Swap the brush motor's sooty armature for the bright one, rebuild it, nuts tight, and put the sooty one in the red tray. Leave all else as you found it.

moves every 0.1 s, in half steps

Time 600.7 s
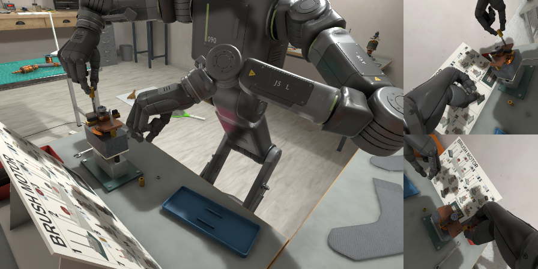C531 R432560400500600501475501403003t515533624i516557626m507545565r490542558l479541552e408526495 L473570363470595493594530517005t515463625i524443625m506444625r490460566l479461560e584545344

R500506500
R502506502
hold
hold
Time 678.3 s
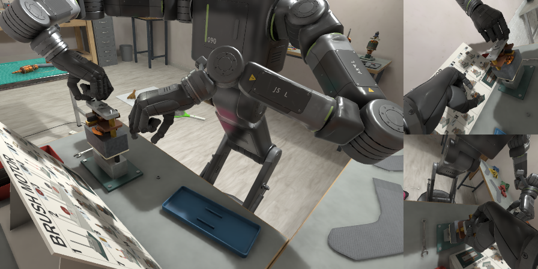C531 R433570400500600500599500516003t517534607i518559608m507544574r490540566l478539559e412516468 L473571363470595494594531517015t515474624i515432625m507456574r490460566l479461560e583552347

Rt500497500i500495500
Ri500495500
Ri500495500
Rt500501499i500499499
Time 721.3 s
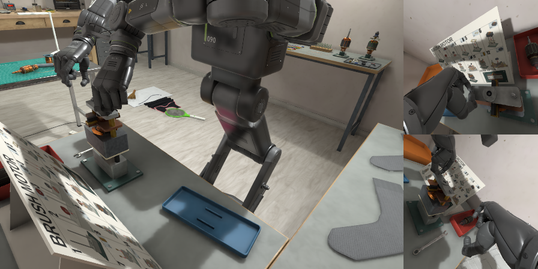C531 R411570425495595470484469406033t515513609i515580610m507543574r490540566l478539559e418511537 L449569383501600500531500595000t518465606i519445609m507455563r490458556l478458551e515500358

L500498500500612500500r499498499
L500498500500612500500
L500500502502614500500
L501500504502610500500e571508460
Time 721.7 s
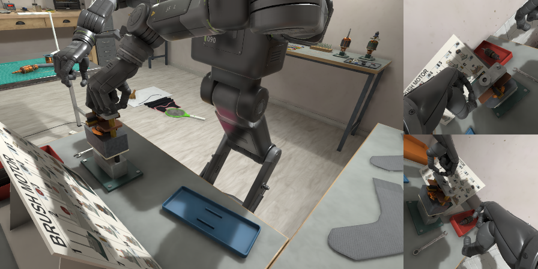C531 R411570425495595470484470406033t515513609i515580610m507543574r490540566l478539559e418511537 L448569383501600499588499548000t518465606i519445609m507455563r490457556l478458551e531501347

L501498504500600502500
L503498504500588502500
L503498504500580500500
L503498504502576500500
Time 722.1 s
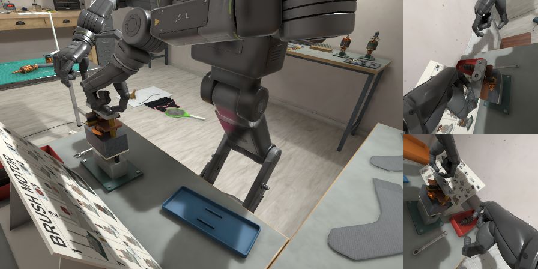C531 R411570425495595470484470406033t515513609i515580610m507543574r490540566l478539559e418511537 L448569383500600498599499487000t518465606i519445609m507455563r490457556l478458551e539502343

L503498504502574500500
L503498504502576500500e495574495
L503498506502584500500e478608503
L503500504502592500500e462606516
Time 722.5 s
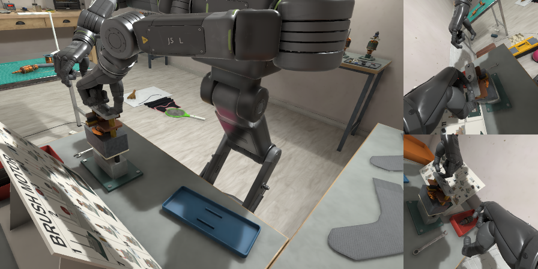C531 R411570425495595470484470406033t515513609i515580610m507543574r490540566l478539559e418511537 L447569384500600499579499439000t518465606i519445609m507455563r490457556l478458551e538514343

L505500503502602500500
L505500505500608500500
L505500505500612500500
L507500505500612500500e408492561
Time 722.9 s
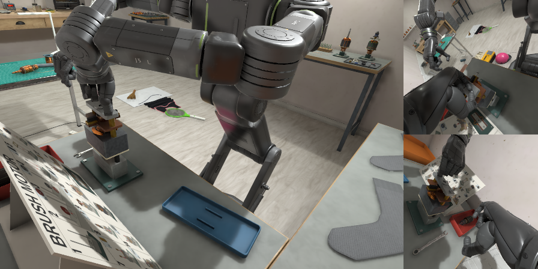C531 R411570425495595470484470406033t515513609i515580610m507543574r490540566l478539559e418511537 L447569384500600499530499405000t518465606i519445609m507455563r490457556l478458551e525524350

L507498503500580500500
hold
L506498501500510500500
hold
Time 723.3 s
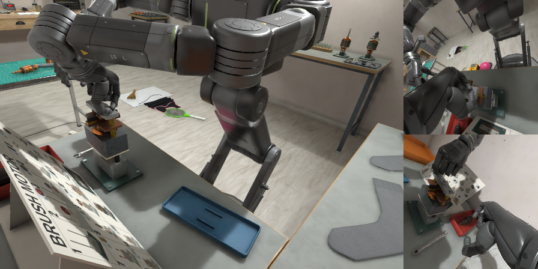C531 R411570425495595470484470406033t515513609i515580610m507543574r490540566l478539559e418511537 L448569385500600500485500401000t518466606i519445609m507455563r490457556l478458551e517522356

hold
L504496499t501495498i501505497
L504494499t500499500i500501500
Lt500501500i500499500
L504496499498492502500t500502500i500498500
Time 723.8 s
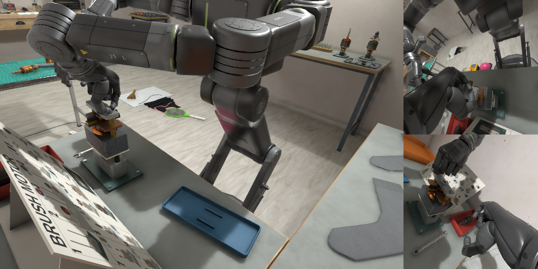C531 R411570425495595470484470406033t515513609i515580610m507543574r490540566l478539559e418511537 L448568385500600501485501401001t517466607i519446609m507455563r490457556l478458551e517522356

L502498498498456502500t500503500i499497500e536494470
L501498496498418500500t500504500i499494500m500500502r500501501l500501501
L501498496500392500500i499493499m500501506r500501502
L503496495500388500500t500500499r500502506l501502505e585484450
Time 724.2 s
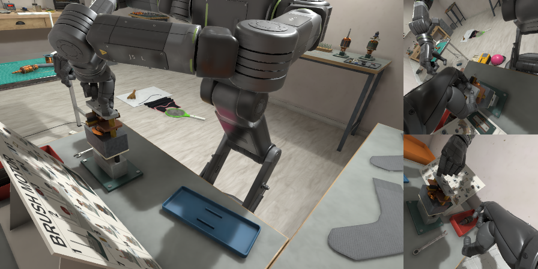C531 R411570425495595470484470406033t515513609i515580610m507543574r490540566l478539559e418511537 L448569385500600499520499402007t517470607i518441609m507455564r490457556l478458551e527521348

L504496497500392502500t500499500m500500506r500501504l501501504
L502496498500400502500m499500506r500501507l501501506e554444473
L502498500500408502500r500501505
L504496499500414502500r500501504l500501504
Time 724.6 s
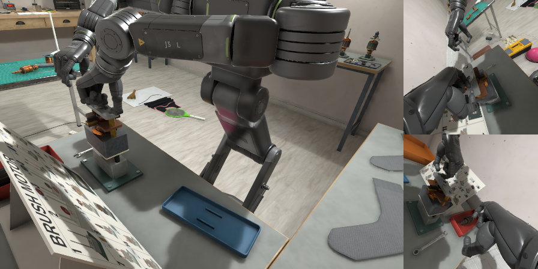C531 R411570425495595470484469406033t515513609i515580610m507543574r490540566l478539559e418511537 L448568384501600498583499444008t517469607i518437608m506456573r490459564l479460558e539512343

Re500498500 L506498501502418502500m500500502e514472496
L506498499502416502500r500500501
L504498497500414500500
L502496498500410500500
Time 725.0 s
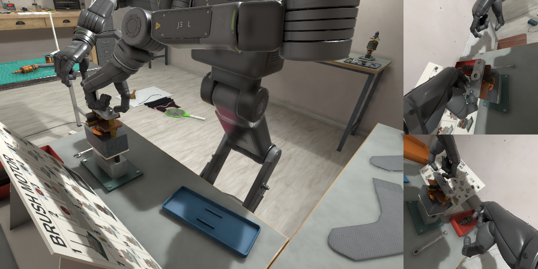C531 R411570425495595470484470406033t515513609i515580610m507543574r490540566l478539559e418511537 L448569384501600499600499497008t517469607i518437608m506457574r490460566l478461560e540508343

L502498500500402500500
L504498499500392502500
L506496499498386500500
L506496499498386500500
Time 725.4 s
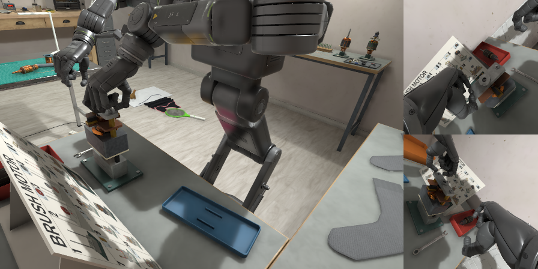C531 R411570425495595470484470406033t515513609i515580610m507543574r490540566l478539559e418511537 L449568383501600500579500561008t517469607i518437608m506457574r490460566l478461560e529508348

L506498501500384500500e412506559
L506500501500384500500
L507498503500386498500e422480571
L507500503500386498500e429464574
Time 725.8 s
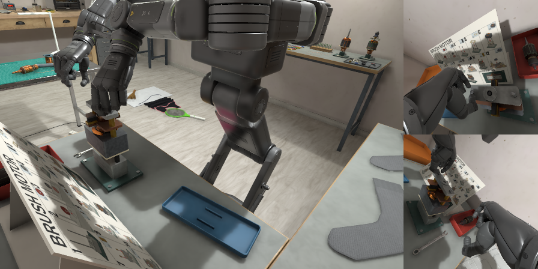C531 R411570425495595470484470406033t515513609i515580610m507543574r490540566l478539559e418511537 L449568384500600500524500597008t517469607i518437608m506457574r490460566l478461560e513509359

L505496503500386498500
L505498503500386500500
L505500503502386500500e456512556
Re501506504 L502500502500400500500e464490552
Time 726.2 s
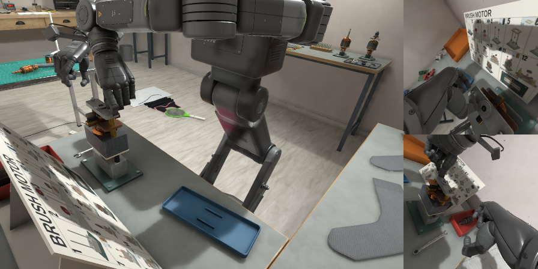C531 R411570425495595470484470406033t515513609i515580610m507543574r490540566l478539559e417510537 L450569384500600501442499581008t517469607i518437608m506457574r490460566l478461560e503508370

L502500502500438500500
L502504502500476500500
L504502501
hold
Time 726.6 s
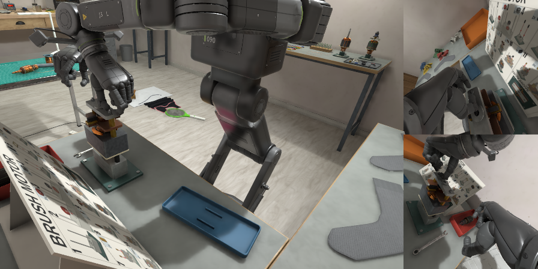C531 R411570425495595470484469406033t515513609i515580610m507543574r490540566l478539559e418511537 L449569385500600501422500562008t517469607i518437608m506457574r490460566l478461560e500507374

hold
hold
Lt500496500i500504500
Lt500495500i500505500
Li501505500
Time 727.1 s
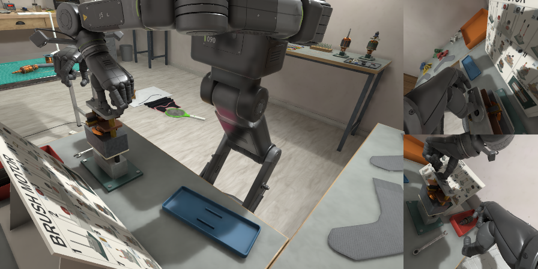C531 R411570425495595470484470406033t515513609i515580610m507543574r490540566l478539559e418511537 L449569385500600501422500562004t517467607i518439608m506457574r490460566l478461560e501507374

Lt500499500i501505500
Lt500503500i501505500
Lt500503499i500505500
Lt500501499i500501499
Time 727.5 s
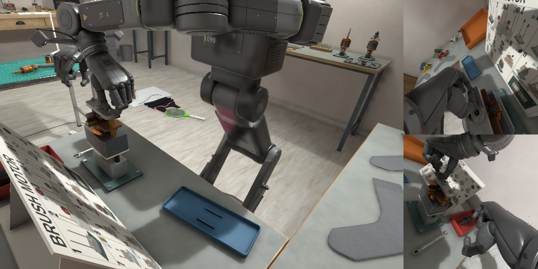C531 R411570425495595470484470406033t515513609i515580610m507543574r490540566l478539559e418511537 L449569385500600501422500562003t517468607i519444609m506457574r490460566l478461560e501507374

Lt500496498i500503497m500500499r500500499l501500499
Lt501493497i501505496m500500497r500500497l501500497
Lt501492497i501506496
Lm500500497r500500497l501500497
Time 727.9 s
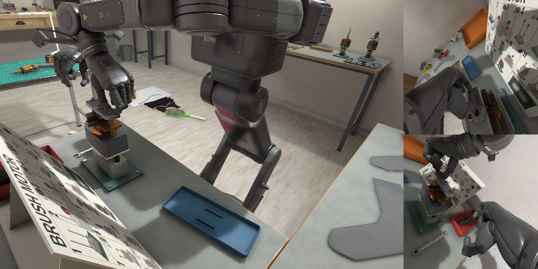C531 R411570425495595470484470406033t515513609i515580610m507543574r490540566l478539559e418511537 L449569385500600501422500562000t517465606i519445607m506456572r490460564l479461557e501507374

Lt501493497i502508496m500500497r500500497l501499497
Lm500500497
Lm500500497r500500497l500500498
L502498498500512500500i500508496m500500497r500499497l500500498
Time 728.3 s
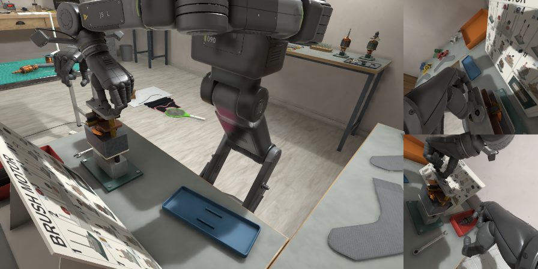C531 R411570425495595470484469406033t515513609i515580610m507543574r490540566l478539559e418511537 L450569385500600501422500562000t518465606i520445608m506456568r490460561l479460554e501507374

L502500498500550500500e513498482
L503500495500588500500m500500497r500499497l500499498e526504461
L503500495500610500500
L501498496500614500500e543470453
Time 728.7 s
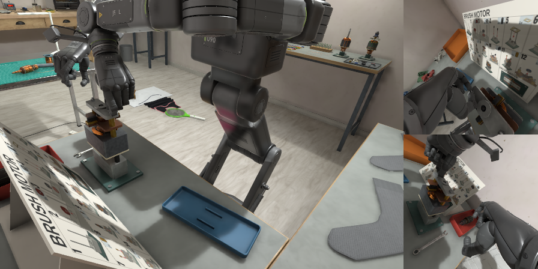C531 R411570425495595470484469406033t515513609i515580610m507543574r490540566l478539559e418511537 L450569384501600501451500587000t518465606i519445608m506456565r490459558l479460552e505507368

L499498496500614500500m500499498r500499499l500499499
L500500498500612500500
L500500498500610500500
L500500500500610500500r499499499
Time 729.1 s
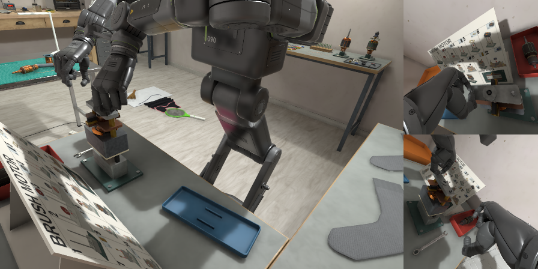C531 R411570425495595470484469406033t515513609i515580610m507543574r490540566l478539559e418511537 L449569383501600500534500594000t518465606i519445608m506455563r490458556l478459551e516501358

L500500500500612500500
L498500502500614500500e581500447
L500500502502614500500
L501500504502610500500e567500465
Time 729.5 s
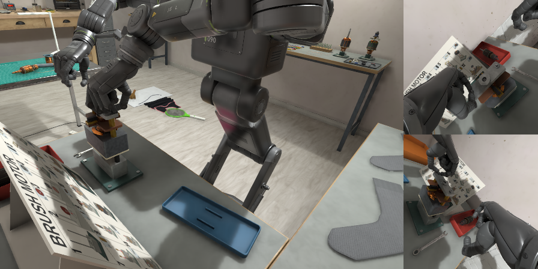C531 R411570424495595470484470406033t515513609i515580610m507543574r490540566l478539559e418511537 L448569383501600499590499544000t518465606i519445608m506455563r490458556l478459551e532501347

L501500504500598500500
L503500504500590500500
L503498504500582502500
L503498504502580502500
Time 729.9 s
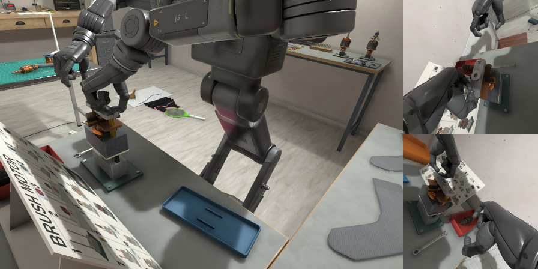C531 R411570425495595470484470406033t515513609i515580610m507543574r490540566l478539559e418511537 L448569383501600498599499483000t518465606i519445608m506455563r490458556l478459551e539501344

L503498506502576500500e503556491
L503498506502580500500e488590498
L503498506500588500500e473614508
L503500506502598500500
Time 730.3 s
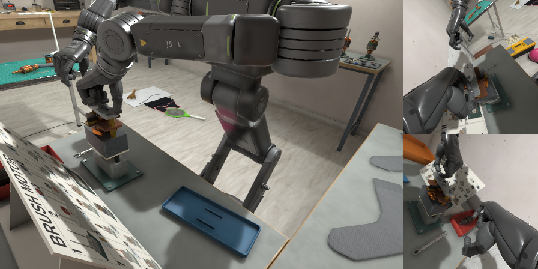C531 R411570425495595470484469406033t515513609i515580610m507543574r490540566l478539559e418510537 L447569384500600499576499435000t517465606i519445608m506455563r490458556l478459551e538516343

L505500505502606500500
L505500505500612500500
L507500505500612500500e406502556
L507500505500602500500
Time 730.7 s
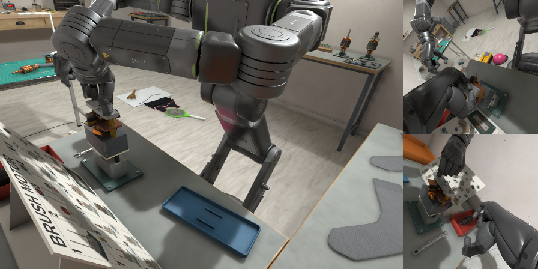C531 R411570425495595470484470406033t515513609i515580610m507543574r490540566l478539559e418511537 L447569385499600500513500401000t517465606i519445608m506455563r490458556l478459551e524523351

L507500503500564498500e445484539
hold
hold
L506500501500500500500
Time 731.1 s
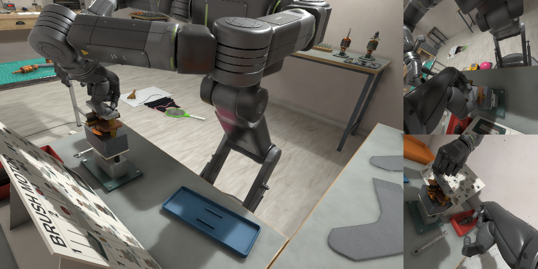C531 R411570425495595470484470406033t515513609i515580610m507543574r490540566l478539559e418511537 L448569385499600500485500401000t517465606i519445608m506455563r490458556l478459551e517521355

hold
Lt501494497r500499500
L504498501t501497499i501503498
L504494501t500501500i500499500r500501500
Lr500501500
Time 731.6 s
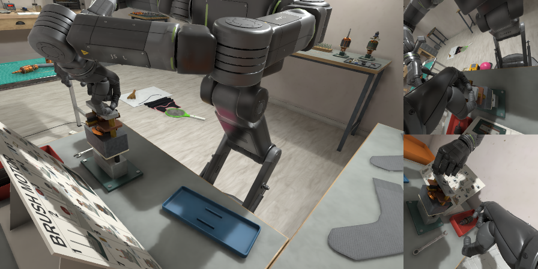C531 R411570425495595470484470406033t515513609i515580610m507543574r490540566l478539559e418511537 L448569385499600501485500401001t517466606i519445608m506455563r490458556l478459551e517522356

L504494499498498500500t500502499i499497500
L502496498498470500500t500502499i499497500
L502498498498428500500t500504500i499495500m500500501
L503500495500398500500t500503501i499494500m500501505r500502503l501502503e582498444
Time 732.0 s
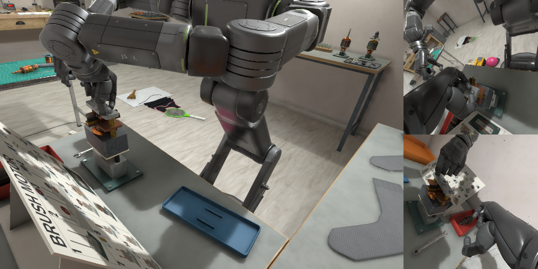C531 R411570425495595470484469406033t515513609i515580610m507543574r490540566l478539559e418511537 L448569385500600499515499401007t517470606i518440608m506455564r490458556l478459551e522522352

L505498495500388500500t500500501m500502507r500501506l501502505
L503496495500392502500m500501507r500501505l500501504
L502496500500398502500m500500506l500500502e558454471
L502496500502406502500r500500502l500500502
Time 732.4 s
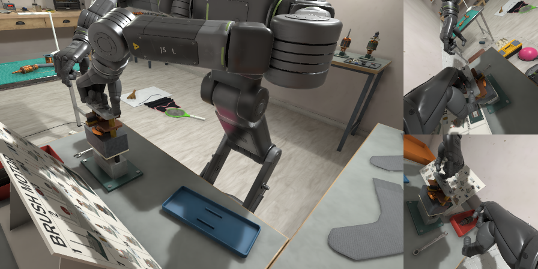C531 R411570425495595470484470406033t515513609i515580610m507543574r490540566l478539559e418511537 L448569384500600498576499435007t517469607i518437608m506457572r490460562l478460556e537517343

L502496500502412502500r500500502e527432490
L504498499502418502500m500500501r500500502e514458496
Re498506502 L506498499500418500500r500500502l500500502e502482500
L506498499500414500500r500500502
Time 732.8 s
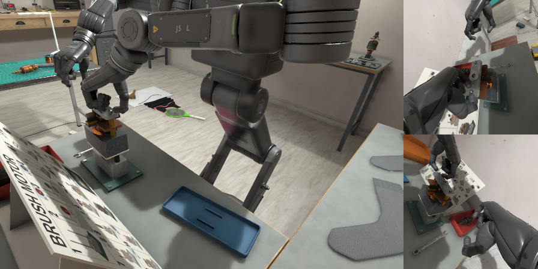C531 R411570425495595470484470406033t515513609i515580610m507543574r490540566l478539559e418512537 L448569384501600499597499478007t517469607i518436608m506457573r490460564l478461558e540509342

L504496497500412502500r500500502
L504498497500402502500l501500501
L504498497500392500500m500499501
L502496502500388500500e421494541
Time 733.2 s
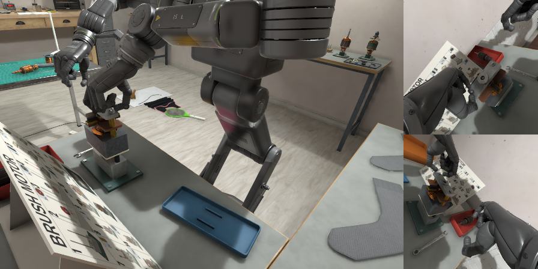C531 R411570425495595470484470406033t515513609i515580610m507543574r490540566l478539559e418512538 L449569383501600500587499549008t517469607i518436608m506457574r490460566l479461559e534509345

L504498501500386500500
L506498499498386500500
L506500501500386498500e415512562
L506500501500386498500e419492565
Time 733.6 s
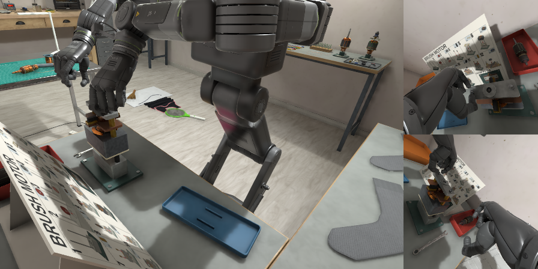C531 R411570425495595470484470406033t515513609i515580610m507543574r490540566l478539559e418512537 L449569384500600501529499596008t517469607i518436608m506456574r490460566l479461559e518509355

L507498503500386498500e427462574
L505496503500386498500
L505496503500386500500
L505498503500386500500e455514558
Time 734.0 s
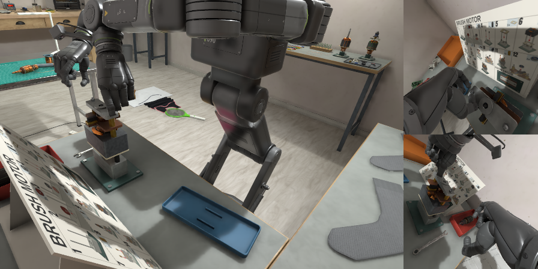C531 R411570425495595470484470406033t515513609i515580610m507543574r490540566l478539559e418512537 L449568384500600501464499593008t517469607i518436608m506456574r490460566l479461559e506508367

L504500501500392500500e460492555
L502500502500426500500
L502504502
hold
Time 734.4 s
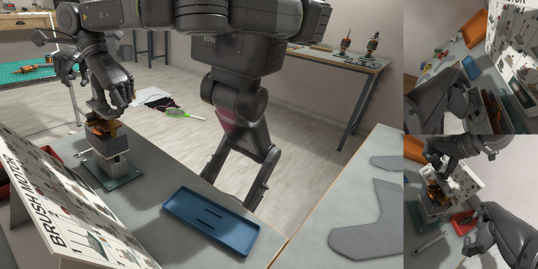C531 R411570425495595470484470406033t515513609i515580610m507543574r490540566l478539559e418512537 L449569385500600501422500562008t517469607i518436608m506456574r490460566l479461559e501507374

L504500499500500500500
hold
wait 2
Lt501495500i501505500
hold
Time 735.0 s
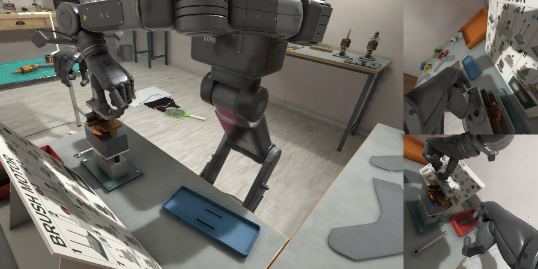C531 R411570425495595470484470406033t515513609i515580610m507543574r490540566l478539559e418512537 L449569385501600501422500562008t517469607i518437608m506456574r490460566l479461559e501508374

Lt500496500i501505500
Lt500503500i501505500
Li500505500
Li500505500
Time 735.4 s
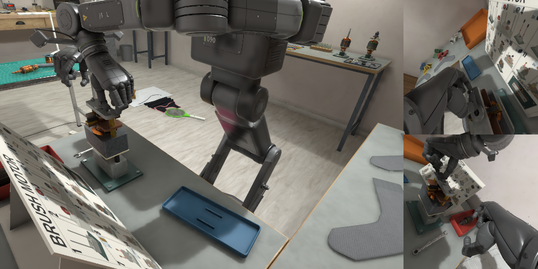C531 R411570425495595470484470406033t515513609i515580610m507543574r490540566l478539559e418512537 L449569385501600501422500562003t518468607i519444608m506456574r490460566l479461559e501508374

Lt500499499i500501499
Lt500495498i501503497m500500498r500500499l500500499
Lt500493497i501505496m500500497r500500497l500500497
Lt501493497i501506496m500500497
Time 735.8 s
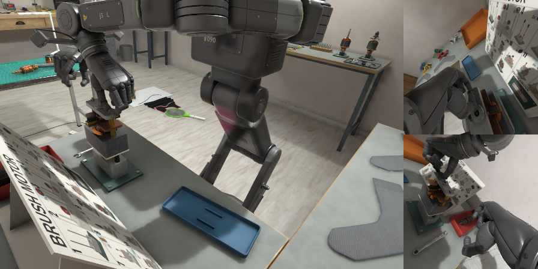C531 R411570425495595470484470406033t515513609i515580610m507543574r490540566l478539559e418512537 L449569384500600501422500562001t518466606i519445607m506456573r490460565l479461559e501508374

Lt500493497i501508496m500500497r500500497l501499497
Lt501493497m500500497r500500497l501499498
Lm500500497l501499498
Lm500500497r500500497l500500498
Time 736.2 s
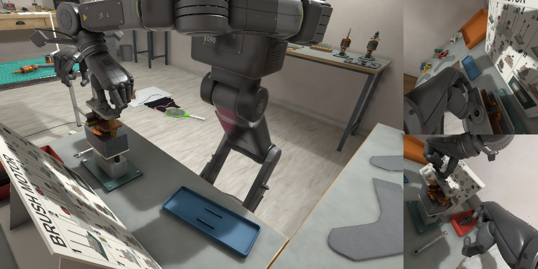C531 R411570425495595470484470406033t515513609i515580610m507543574r490540566l478539559e418512537 L449569384500600501422500562000t518466606i519445608m507456569r490460561l479460555e501507374

L504500499500520500500
L504500499500560500500m500500497r500499497l500500498e515500477
L504500497500594500500e526502461
L502500498500610500500m500500497r500499498l500499498
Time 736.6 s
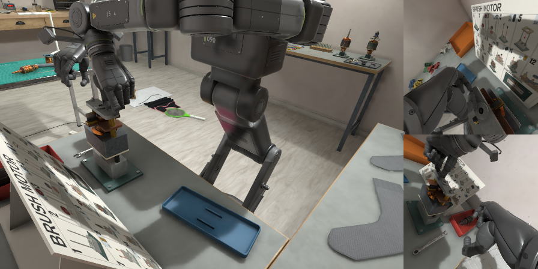C531 R411570425495595470484469406033t515513609i515580610m507543574r490540566l478539559e418512537 L449569384501600501439500579000t518466606i519445608m507456566r490459558l479460553e503507370

L502500498500612500500e545466452
L502500498500614500500
L500500498500614500500m500499498r500499499l500499499
L500500500500612500500
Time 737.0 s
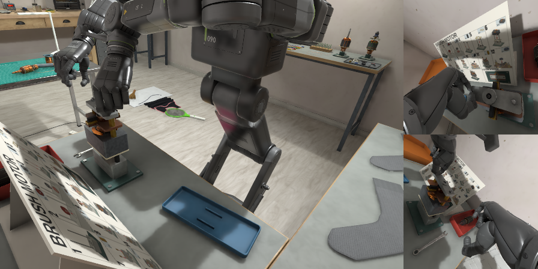C531 R411570425495595470484469406033t515513609i515580610m507543574r490540566l478539559e418512537 L449569383501600500520500598000t518466606i519445608m507456564r490458557l478459551e513501360

L500500500500612500500
L500500502500614500500
L500500502502612500500e579502449
L501500504502614500500
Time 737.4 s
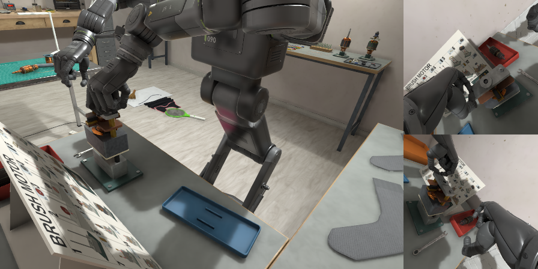C531 R411570424495595470484470406033t515513609i515580610m507543574r490540566l478539559e418512537 L448569383501600499582499558001t518466606i519445608m507455562r490458556l478458551e528501349

L501500504500608502500e564500468
L503500504500598502500
L503500504502588500500
L503500504502582500500
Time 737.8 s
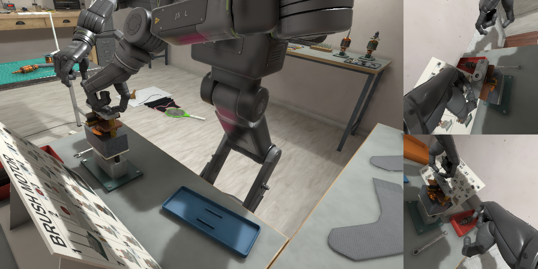C531 R411570425495595470484470406033t515513609i515580610m507543574r490540566l478539559e418512538 L448569383501600499600499494000t518465606i519445608m507455562r490458556l478458551e538501344

L503500504502578502500
L503498504502576502500e501562492
L503498504500580500500e488598498
L503500504500588500500e475610508
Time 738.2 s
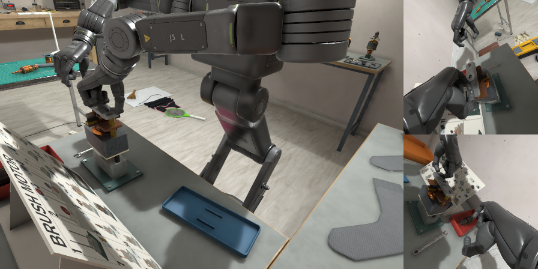C531 R411570425495595470484470406033t515513609i515580610m507543574r490540566l478539559e418512538 L447569384500600499583499444001t518466606i519445608m507455562r490458556l478458551e539512343

L505500503500596500500
L505500503502604500500
L505500503500608500500
L505500503500612500500
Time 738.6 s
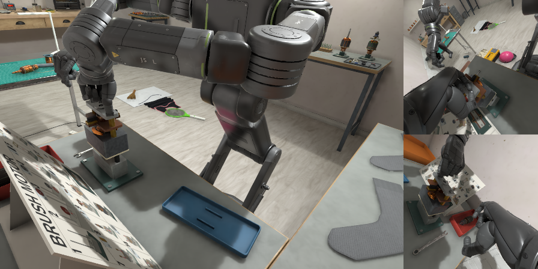C531 R411570425495595470484470406033t515513609i515580610m507543574r490540566l478539559e418512538 L447569385499600499530500404001t518466606i519445608m507455562r490458556l478458551e528523348

L507500503500598500500e418486556
L507500503500560500500
L504500501500524500500
hold
